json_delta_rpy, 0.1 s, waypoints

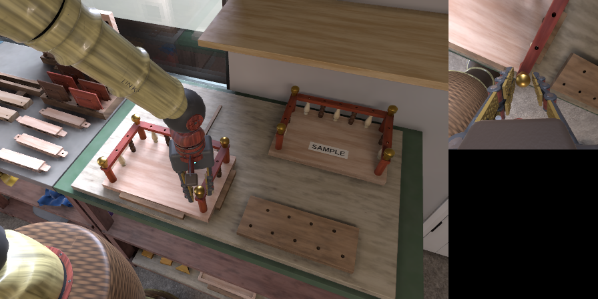R 316 -298 947, 0 0 -100, 23 -97 0, 35. Camera -93 -439 1623, 62 11 -77, 11 -99 -5

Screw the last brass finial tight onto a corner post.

{"arm": {"position": {"x": 0.4, "y": 0.1, "z": 0.7}, "rotation": {"roll": -0.3, "pitch": 0.0, "yaw": 16.0}}}
